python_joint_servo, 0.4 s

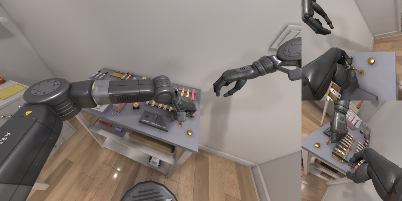R joints 119 81 -95 94 123 -79 -47, 440 -394 148, 2 3 -100, 48 88 4, 17, tips 15 31 125, 24 63 125, 6 62 125, -10 40 66, -22 39 60. L joints 99 2 -91 93 82 -48 15, 395 -213 57, 2 -9 -100, -17 98 -9, 10, tips 17 -29 107, 18 -64 108, 6 -43 75, -10 -40 66, -21 -39 59. Torso joints 210. Base. Head -8 38. Camera 140 -15 448, 70 -11 -71, -14 -99 2
right.servo_j([2.069, 1.421, -1.662, 1.645, 2.145, -1.372, -0.817])
right.gripper.move(0.017)
right.move_thumb(0.015, 0.031, 0.125)
right.move_index(0.024, 0.063, 0.125)
right.move_middle(0.006, 0.062, 0.125)
right.move_ring(-0.010, 0.040, 0.066)
right.move_little(-0.022, 0.039, 0.060)
left.servo_j([1.731, 0.036, -1.583, 1.628, 1.427, -0.838, 0.262])
left.gripper.move(0.010)
left.move_thumb(0.017, -0.029, 0.107)
left.move_index(0.018, -0.064, 0.108)
left.move_middle(0.006, -0.043, 0.075)
left.move_ring(-0.010, -0.040, 0.066)
left.move_little(-0.021, -0.039, 0.059)
torso.move(0.210)
base.move(0.000, 0.000, 0.000)
head.move(-0.140, 0.662)

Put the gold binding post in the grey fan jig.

right.servo_j([2.068, 1.420, -1.663, 1.645, 2.145, -1.371, -0.818])
right.move_index(0.024, 0.062, 0.125)
right.move_ring(-0.010, 0.040, 0.067)
right.move_little(-0.021, 0.039, 0.060)
left.servo_j([1.738, -0.004, -1.653, 1.752, 0.991, -0.988, 0.983])
left.move_thumb(0.017, -0.029, 0.106)
left.move_index(0.017, -0.064, 0.107)
left.move_middle(0.006, -0.043, 0.074)
left.move_ring(-0.010, -0.041, 0.066)
head.move(-0.139, 0.661)
